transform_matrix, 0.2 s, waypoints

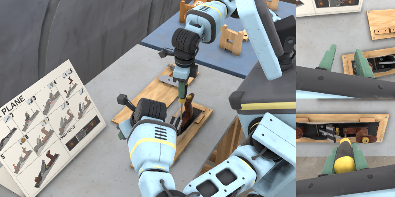R 412 28 197, -2 0 -100, 23 -97 0, 29. L 469 294 180, 54 -20 -82, -34 -94 1, 41. Base. Camera -51 990 1025, 42 -66 -63, -84 -54 0
right matrix: 0.974 0.226 -0.016 0.412 0.226 -0.974 -0.003 0.028 -0.016 -0.001 -1.000 0.197; gripper: 0.029
left matrix: 0.769 -0.340 0.541 0.469 -0.274 -0.940 -0.202 0.294 0.578 0.007 -0.816 0.180; gripper: 0.041
base: 0.000 0.000 0.000

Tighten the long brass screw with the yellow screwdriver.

right matrix: 0.995 0.095 -0.018 0.412 0.095 -0.995 -0.006 0.028 -0.018 0.005 -1.000 0.195; gripper: 0.000
left matrix: 0.768 -0.340 0.542 0.469 -0.275 -0.940 -0.200 0.294 0.578 0.004 -0.816 0.180; gripper: 0.040
